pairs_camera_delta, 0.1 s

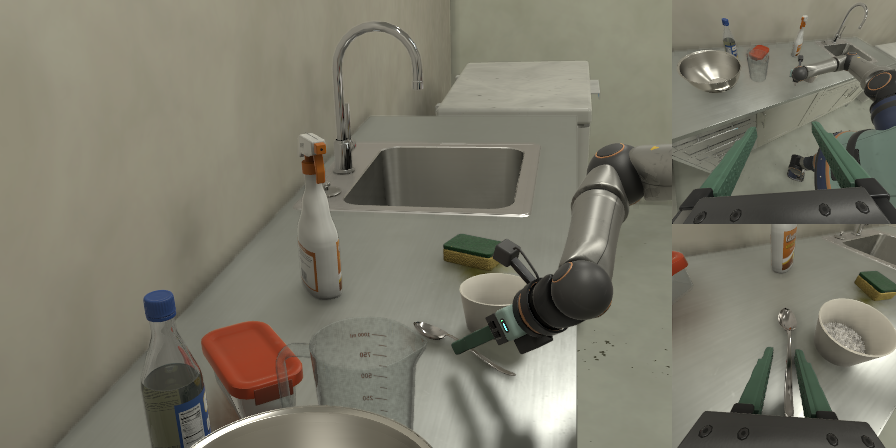R 187 161 1109, -41 38 83, 82 -25 52, 31. L 456 35 530, -42 36 83, 64 -53 56, 80. Camera 1499, -7 -93 -36

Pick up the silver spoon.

R: position x=+3 y=+3 z=+2 rotation rx=-0.1 ry=-1.8 rz=-0.7 | L: position x=+0 y=+0 z=+0
